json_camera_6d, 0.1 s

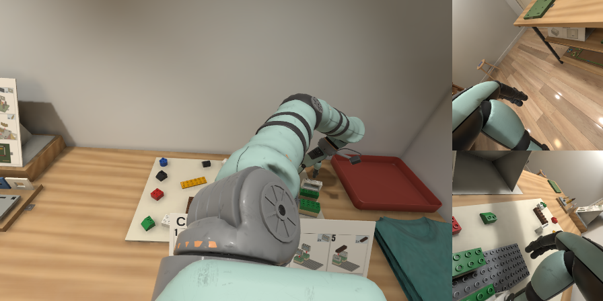R 261 91 756, -7 76 65, -97 9 -21, 75, tips 12 -5 105, 20 83 105, 5 83 105. L -330 525 149, -1 78 62, 99 8 -7, 81, tips 13 10 103, 18 -89 104, 3 -89 105. Base. Head -84 38. Camera 1445, 6 -78 -62
{"right": {"position": [0.261, 0.091, 0.756], "rotation": [0.223, 0.643, -0.733, -0.972, 0.093, -0.214], "gripper": 0.075, "thumb": [0.012, -0.005, 0.105], "index": [0.020, 0.083, 0.105], "middle": [0.005, 0.083, 0.105]}, "left": {"position": [-0.330, 0.525, 0.149], "rotation": [0.105, -0.615, 0.782, 0.994, 0.077, -0.074], "gripper": 0.081, "thumb": [0.013, 0.010, 0.103], "index": [0.018, -0.089, 0.104], "middle": [0.003, -0.089, 0.105]}, "base": [0.000, 0.000, 0.000], "head": [-1.465, 0.664]}

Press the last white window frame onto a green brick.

{"right": {"position": [0.230, 0.090, 0.753], "rotation": [0.498, 0.583, -0.643, -0.864, 0.267, -0.427], "gripper": 0.075, "thumb": [0.012, -0.004, 0.105], "index": [0.020, 0.083, 0.105], "middle": [0.005, 0.083, 0.105]}, "left": {"position": [-0.330, 0.525, 0.149], "rotation": [0.105, -0.615, 0.782, 0.994, 0.076, -0.074], "gripper": 0.081, "thumb": [0.013, 0.010, 0.103], "index": [0.018, -0.089, 0.104], "middle": [0.003, -0.089, 0.105]}, "base": [0.000, 0.000, 0.000], "head": [-1.464, 0.664]}
